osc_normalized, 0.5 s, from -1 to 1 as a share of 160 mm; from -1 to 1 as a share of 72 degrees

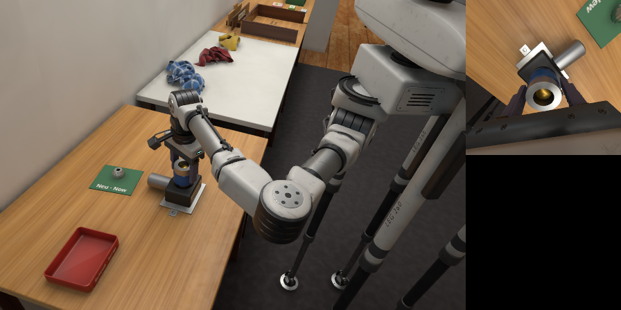R 657 -56 100, 0 -1 -100, 66 -75 1, 65. Base. Camera 661 617 718, -16 -76 -63, -99 12 10

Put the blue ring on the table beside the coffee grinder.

[0.005, -0.001, -0.001, 0.000, 0.000, 0.086, 0.17, 0.000, 0.000, 0.000]
